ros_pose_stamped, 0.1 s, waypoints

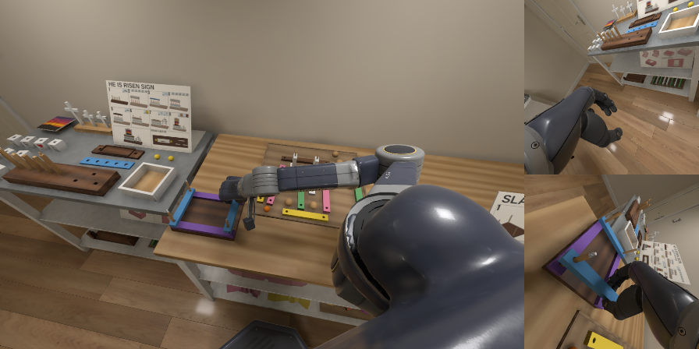R 482 -200 73, 29 -29 -91, 71 71 0, 18, tips 16 30 124, 24 62 125, 8 63 125, -10 41 57, -22 41 51. L 385 410 221, 0 0 -100, -99 -17 0, 32, tips 15 -23 124, 23 -70 125, 7 -70 125, -10 -40 66, -22 -39 59. Base. Head -34 46. Camera 99 -45 621, 57 -39 -72, -56 -83 0
right_pose: {position: {x: 0.4821, y: -0.1999, z: 0.0731}, orientation: {x: 0.373, y: 0.904, z: -0.080, w: 0.191}}
right_gripper: {position: 0.0177}
right_thumb: {thumb_x: 0.0155, thumb_y: 0.0299, thumb_z: 0.1240}
right_index: {index_x: 0.0242, index_y: 0.0623, index_z: 0.1250}
right_middle: {middle_x: 0.0081, middle_y: 0.0630, middle_z: 0.1249}
right_ring: {ring_x: -0.0101, ring_y: 0.0410, ring_z: 0.0571}
right_little: {little_x: -0.0215, little_y: 0.0409, little_z: 0.0515}
left_pose: {position: {x: 0.3854, y: 0.4102, z: 0.2207}, orientation: {x: -0.765, y: 0.644, z: -0.001, w: 0.000}}
left_gripper: {position: 0.0317}
left_thumb: {thumb_x: 0.0151, thumb_y: -0.0235, thumb_z: 0.1245}
left_index: {index_x: 0.0233, index_y: -0.0698, index_z: 0.1250}
left_middle: {middle_x: 0.0065, middle_y: -0.0704, middle_z: 0.1251}
left_ring: {ring_x: -0.0098, ring_y: -0.0402, ring_z: 0.0658}
left_little: {little_x: -0.0217, little_y: -0.0391, little_z: 0.0592}
base: {forward: 0.0000, left: 0.0000, turn_left: 0.000}
head: {pan: -0.600, tilt: 0.804}

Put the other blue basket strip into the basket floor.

right_pose: {position: {x: 0.4817, y: -0.1998, z: 0.0685}, orientation: {x: 0.372, y: 0.906, z: -0.080, w: 0.187}}
right_gripper: {position: 0.0033}
right_thumb: {thumb_x: 0.0193, thumb_y: 0.0653, thumb_z: 0.1074}
right_index: {index_x: 0.0209, index_y: 0.0443, index_z: 0.1177}
right_middle: {middle_x: 0.0056, middle_y: 0.0451, middle_z: 0.1163}
right_ring: {ring_x: -0.0104, ring_y: 0.0413, ring_z: 0.0569}
right_little: {little_x: -0.0215, little_y: 0.0419, little_z: 0.0505}
left_pose: {position: {x: 0.3855, y: 0.4103, z: 0.2208}, orientation: {x: -0.765, y: 0.644, z: -0.002, w: 0.001}}
left_gripper: {position: 0.0322}
left_thumb: {thumb_x: 0.0152, thumb_y: -0.0222, thumb_z: 0.1243}
left_index: {index_x: 0.0233, index_y: -0.0699, index_z: 0.1250}
left_middle: {middle_x: 0.0065, middle_y: -0.0707, middle_z: 0.1252}
left_ring: {ring_x: -0.0099, ring_y: -0.0410, ring_z: 0.0652}
left_little: {little_x: -0.0210, little_y: -0.0389, little_z: 0.0584}
base: {forward: 0.0000, left: -0.0003, turn_left: 0.001}
head: {pan: -0.590, tilt: 0.801}
